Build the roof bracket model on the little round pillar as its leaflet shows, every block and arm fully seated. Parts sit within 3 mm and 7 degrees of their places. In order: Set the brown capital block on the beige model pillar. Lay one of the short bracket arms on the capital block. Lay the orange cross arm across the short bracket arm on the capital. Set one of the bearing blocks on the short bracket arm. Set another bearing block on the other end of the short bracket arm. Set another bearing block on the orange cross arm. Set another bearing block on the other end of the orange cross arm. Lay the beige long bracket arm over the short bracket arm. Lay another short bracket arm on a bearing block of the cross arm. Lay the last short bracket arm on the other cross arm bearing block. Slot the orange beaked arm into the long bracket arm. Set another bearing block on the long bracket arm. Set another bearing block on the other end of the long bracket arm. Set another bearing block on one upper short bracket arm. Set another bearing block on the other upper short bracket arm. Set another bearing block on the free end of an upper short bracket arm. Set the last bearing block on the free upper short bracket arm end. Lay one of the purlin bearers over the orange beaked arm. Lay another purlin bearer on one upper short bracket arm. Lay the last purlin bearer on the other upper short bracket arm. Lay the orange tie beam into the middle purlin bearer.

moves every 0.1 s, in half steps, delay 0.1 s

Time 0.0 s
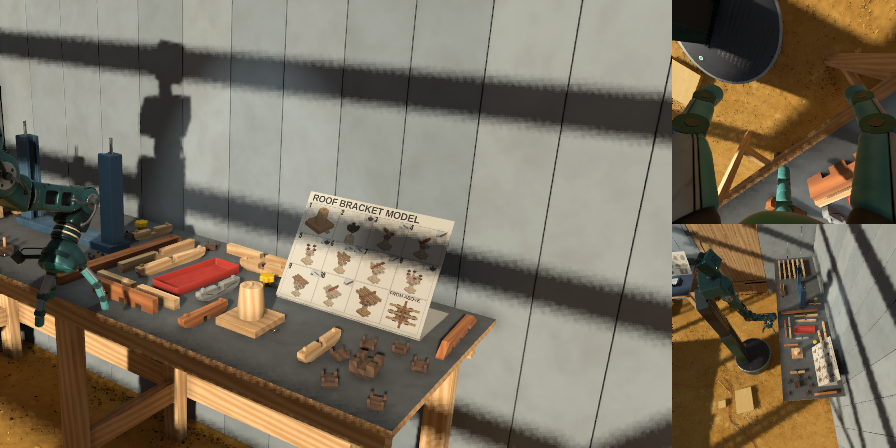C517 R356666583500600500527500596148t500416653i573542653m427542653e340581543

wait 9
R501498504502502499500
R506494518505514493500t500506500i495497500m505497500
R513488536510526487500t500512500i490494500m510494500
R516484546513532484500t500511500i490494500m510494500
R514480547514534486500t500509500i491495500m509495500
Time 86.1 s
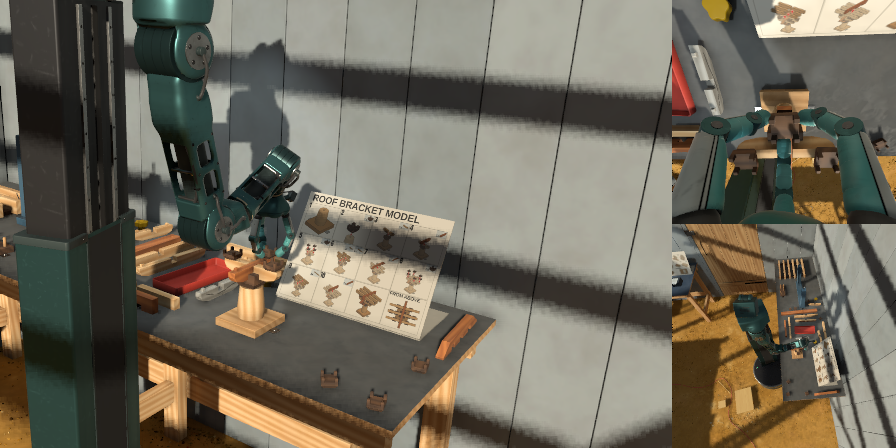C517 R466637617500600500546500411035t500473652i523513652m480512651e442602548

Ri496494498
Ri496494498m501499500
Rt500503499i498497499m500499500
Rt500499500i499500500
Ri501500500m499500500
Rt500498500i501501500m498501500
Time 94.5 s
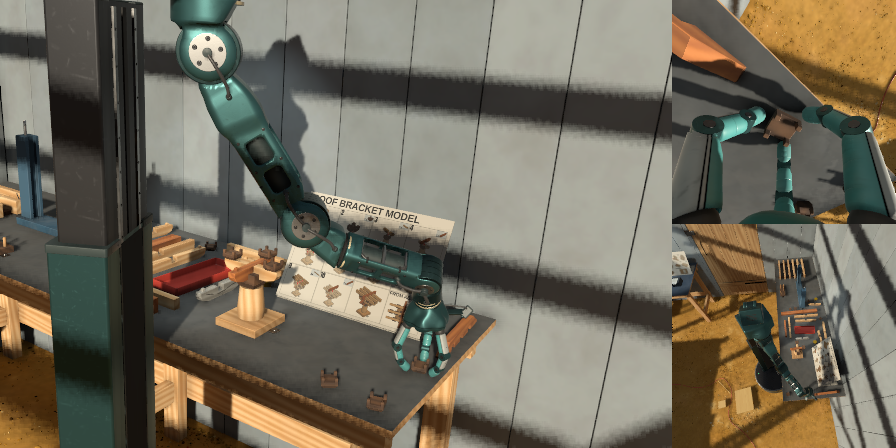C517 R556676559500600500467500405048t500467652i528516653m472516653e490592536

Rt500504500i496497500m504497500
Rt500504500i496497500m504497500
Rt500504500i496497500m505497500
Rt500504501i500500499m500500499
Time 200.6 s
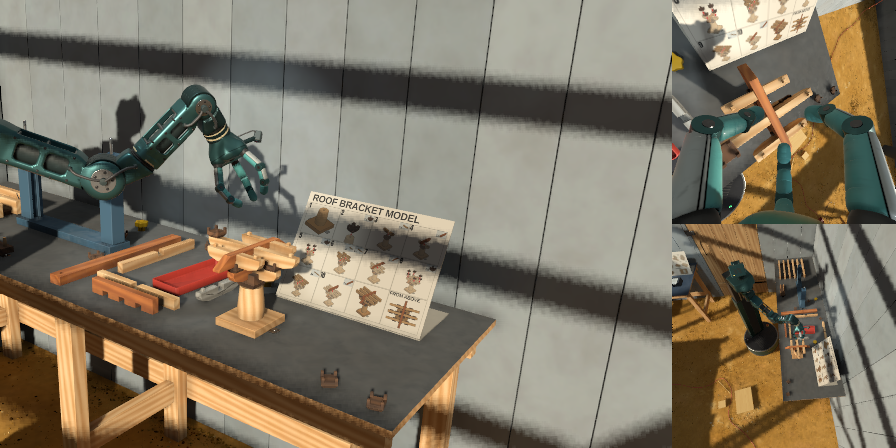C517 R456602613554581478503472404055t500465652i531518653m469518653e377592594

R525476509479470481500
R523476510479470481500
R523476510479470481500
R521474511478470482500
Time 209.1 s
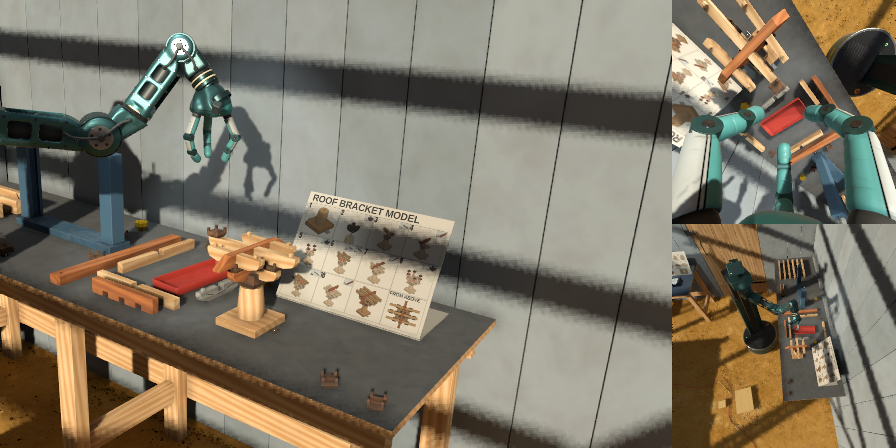C517 R430580615500600500402500522055t500465652i531518653m469518653e370570601

R498500497 B453505414
B449506411
B447506409
B446506410
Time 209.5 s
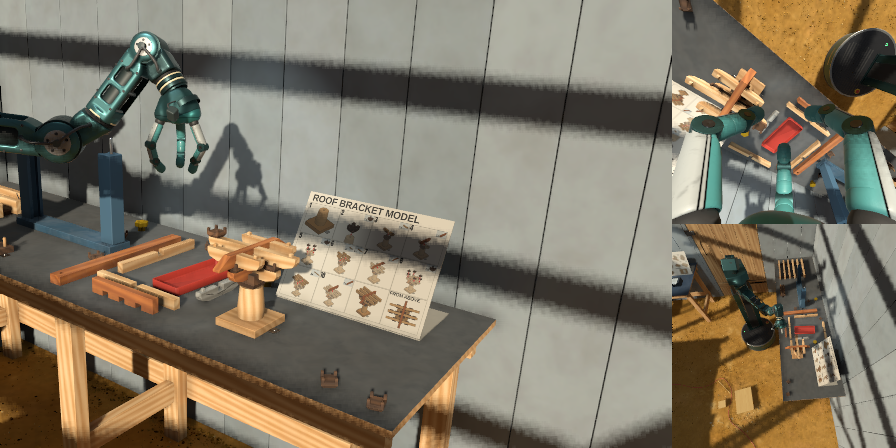C517 R417581581500600500410500543055t500465652i531518653m469518653e357570581

R498498501 B447506412
B448506415
B450506421
R501500502 B454505429
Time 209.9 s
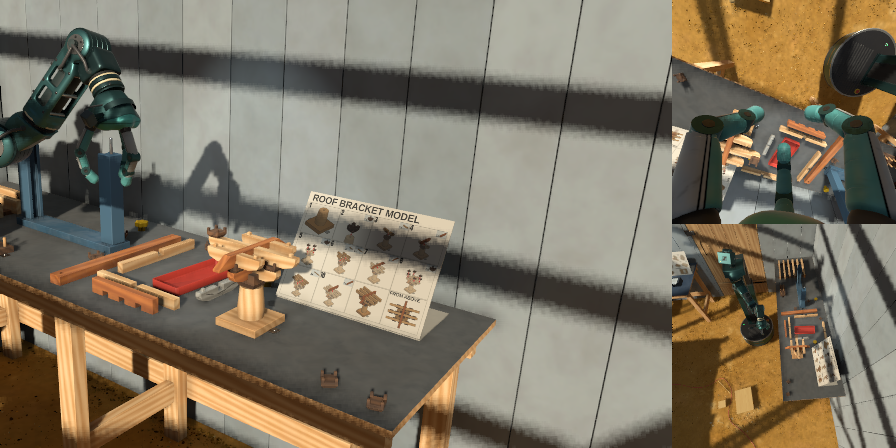C517 R394580547500600500423500564055t500465652i531518653m469518653e335570562

B458505438
R504500505 B464504446
B470504457
B477503469
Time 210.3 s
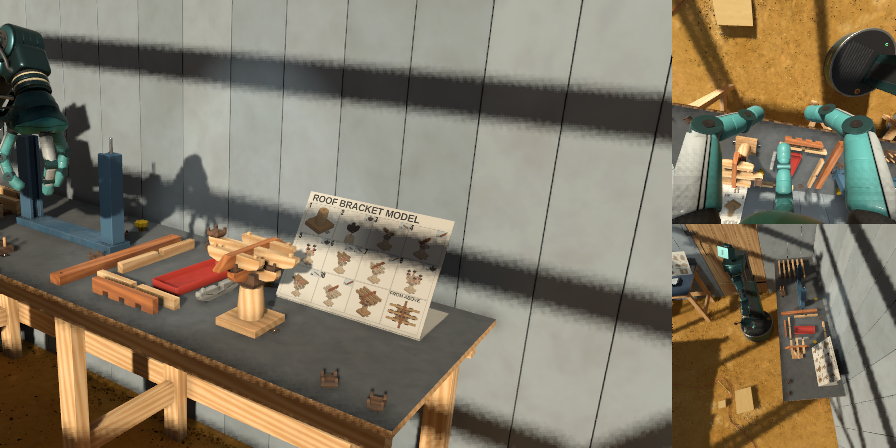C517 R370580526500600500437500577055t500465652i531518653m469518653e316570552

R504504499 B485503481
B493502492
R506502501 B497502501
B496502511
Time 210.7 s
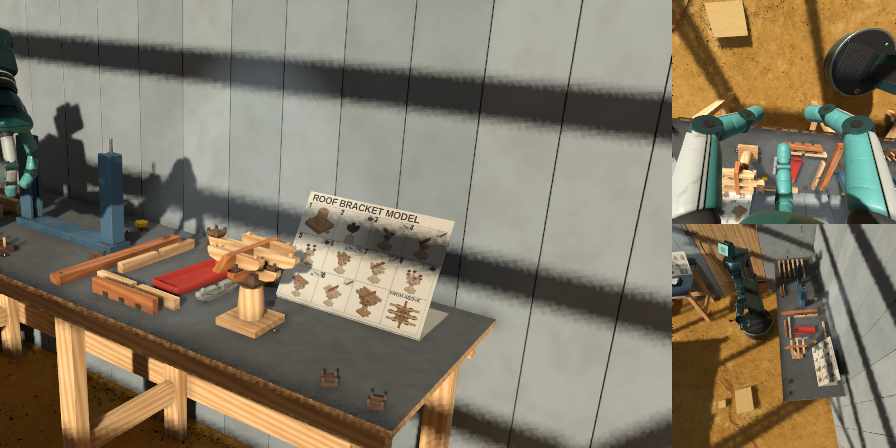C517 R360580521500600500442500581055t500465652i531518653m469518653e308570550

R501500502 B492502524
B488502537
R496496508 B484502551
B480501564
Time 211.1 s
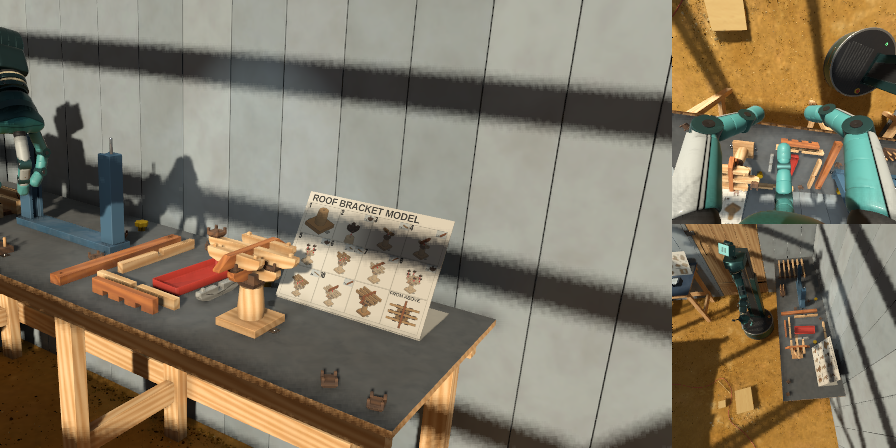C517 R362580530500600500438499579055t500465652i531518653m469518653e308570557

R501500504500498500500 B477500576
B474500586
R500500503 B473499591
B472499596
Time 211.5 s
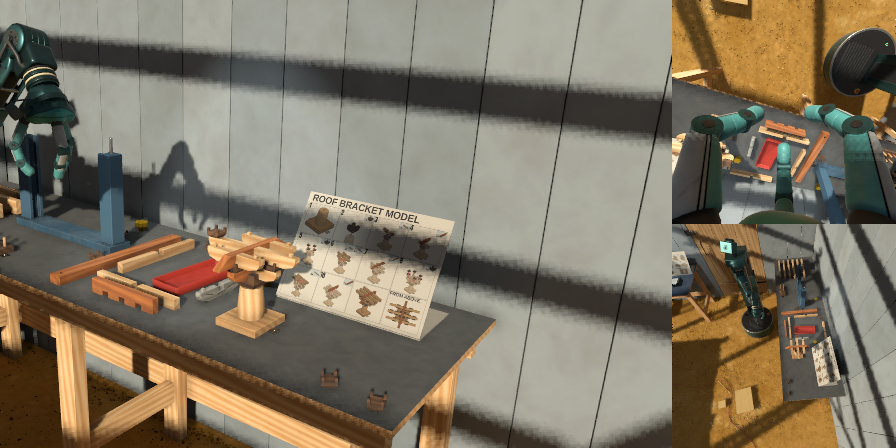C517 R364580562500600500425499566055t500465652i531518653m469518653e305570579

B471498598
B470498597
B471498595
B473498589
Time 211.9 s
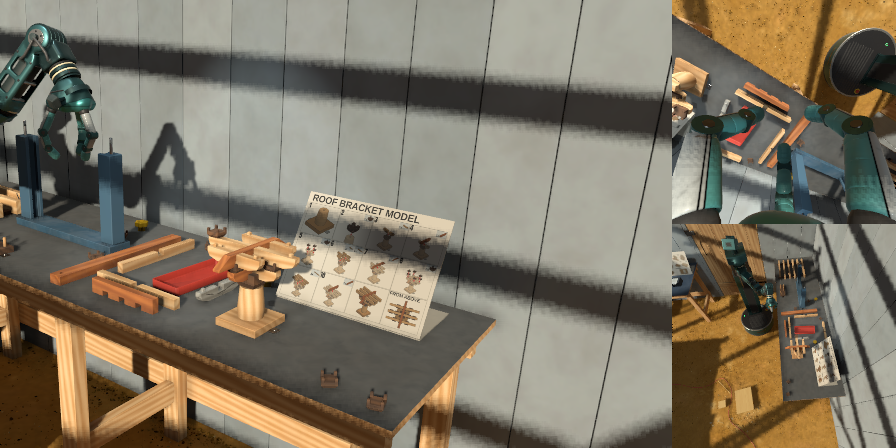C517 R357580605500600500412500547055t500465652i531518653m469518653e296570608

B475498583
B478498574
B481499563
R502500496 B485499550
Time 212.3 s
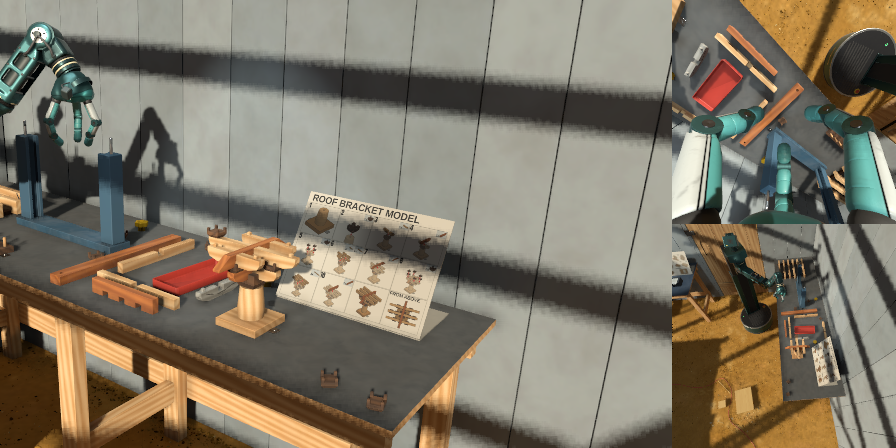C517 R343580642500600500404500527055t500465652i531518653m469518653e283570631

B489499536
B493499523
B498500511
R503502495500502500500 B507500511
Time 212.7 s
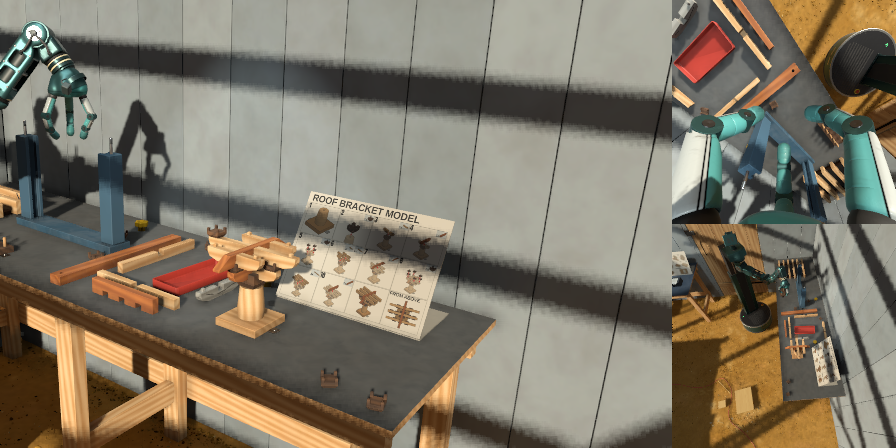C517 R333580659500600500401500517055t500465652i531518653m469518653e275570642

B519500522
R504502502 B532500536
B542501548
B551502560
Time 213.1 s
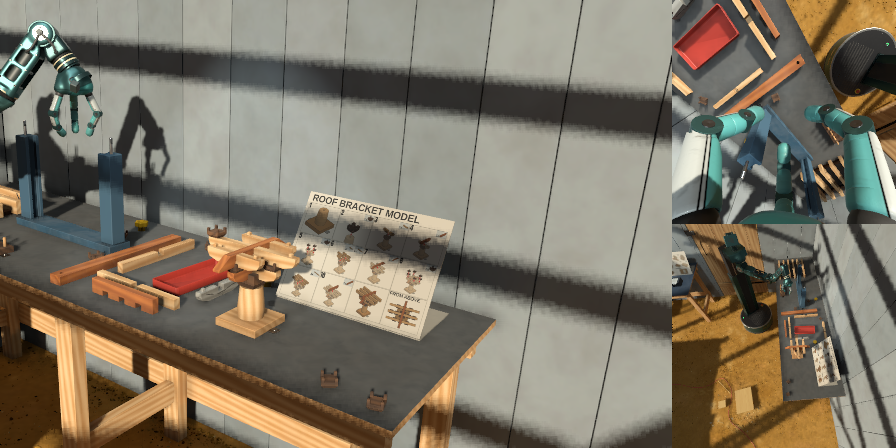C517 R335580669500600500401500510055t500465652i531518653m469518653e279571649

R504504505 B557503569
R501500504500498500500 B560503573
R498500504 B559503575
B556503572
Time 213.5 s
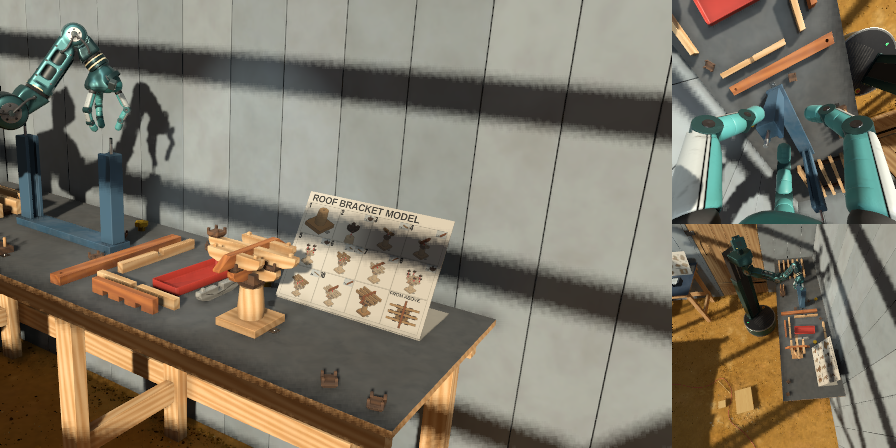C517 R343580702500600500400500491055t500465652i531518653m469518653e291570671

B551503567
B542502555
R498498497 B531501541
B519500524
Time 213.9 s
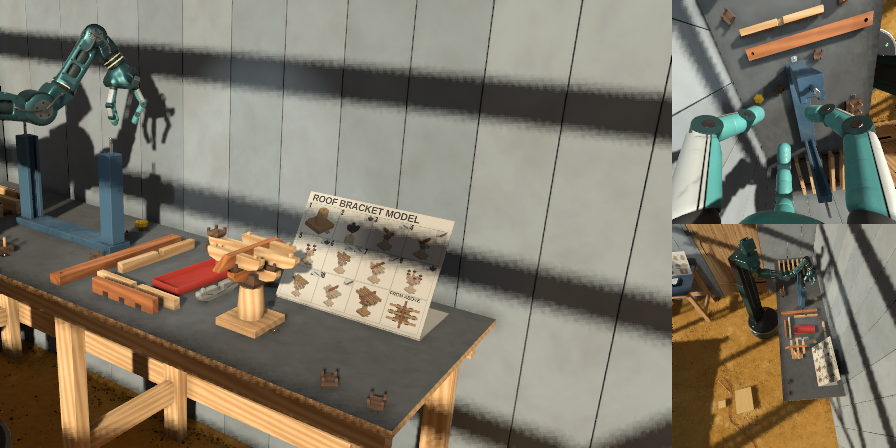C517 R343581735500600500404500472055t500465652i531518653m469518653e297570694

hold
R498496491500502500500
R499496493
hold
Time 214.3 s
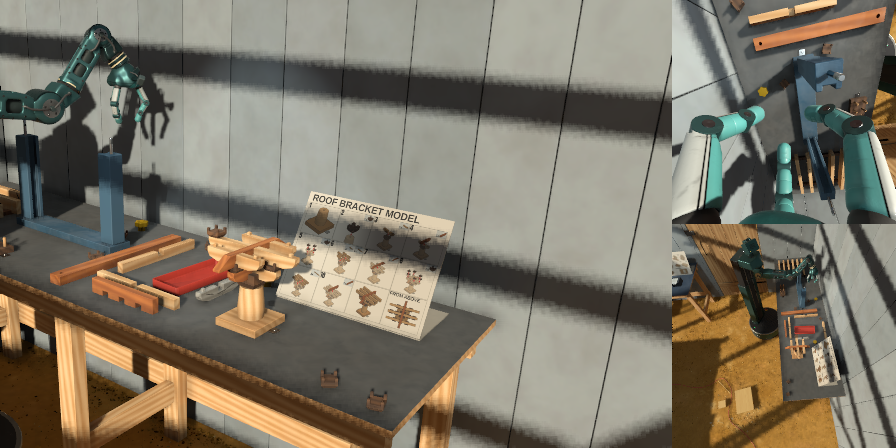C517 R343580741500600500405500469055t500465652i531518653m469518653e299570699

hold
hold
hold
hold
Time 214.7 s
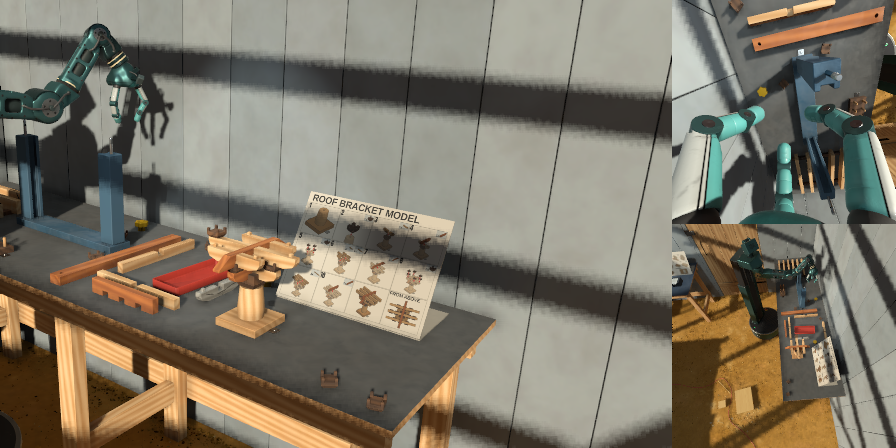C517 R343580741500600500405499469055t500465652i531518653m469518653e299570699

hold
hold
R489478521500496500500
R478464540498494501500
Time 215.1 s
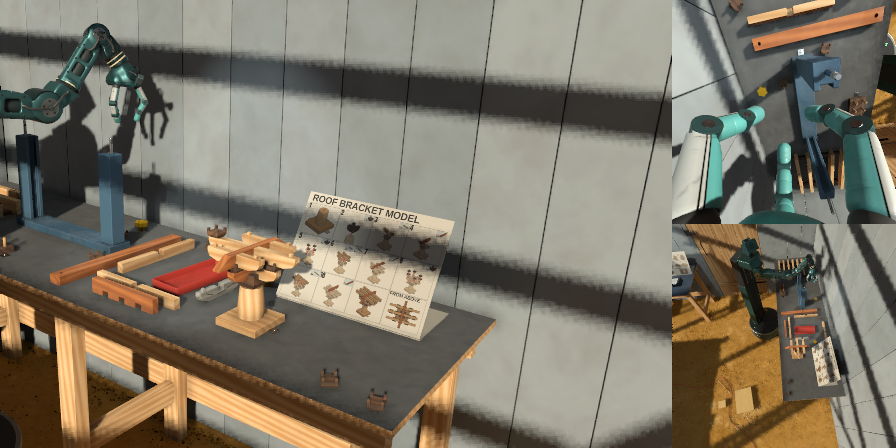C517 R342580741500600500405500469055t500465652i531518653m469518653e299570699

R472502545497492500500
R476566537497490500500
R486608524497490500500
R496616514498490501500
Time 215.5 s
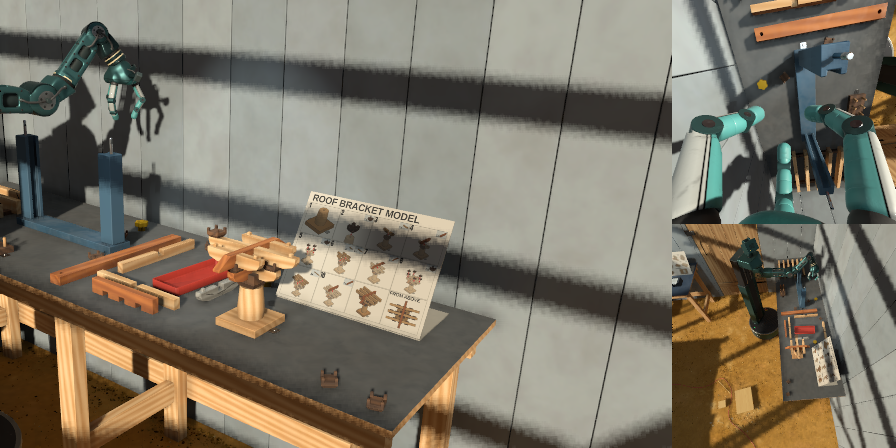C517 R337582749500600498407499464055t500465652i531518653m469518653e295568702

R500618503498490501500
R500616500497490500500
R499616498497490500500
R500616500497490500500
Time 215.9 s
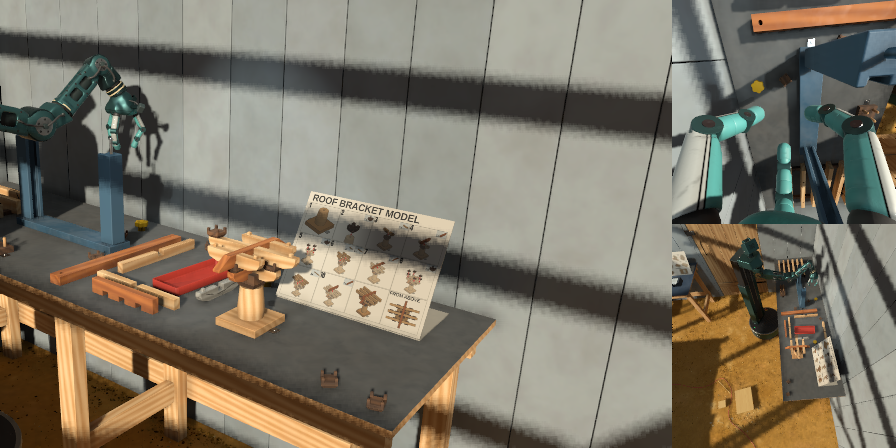C517 R337606750499600496410498457055t500465652i531518653m469518653e292585699

R500616500498490501500
R500618500498490501500
R500616500499492498500
R500616500499492498500
